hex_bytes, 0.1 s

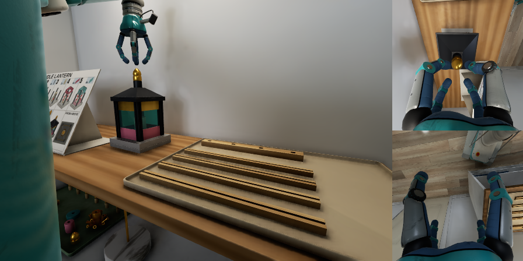R 369 -65 -113, 0 100 0, -15 0 99, 126, tips 0 -73 123, 72 0 123, 0 72 123, -72 0 123. L -199 -105 614, 0 100 0, 24 0 -97, 39, tips 0 27 123, 26 0 123, 0 -26 123, -27 0 123. Base. Head 51 12. Camera 986, 0 21 98, 100 0 0

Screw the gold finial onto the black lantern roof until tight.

8008008008008008000008008008008008008008008008008008008007C181F7CA800800800B05800800800800800800800800800800800800800800800800800
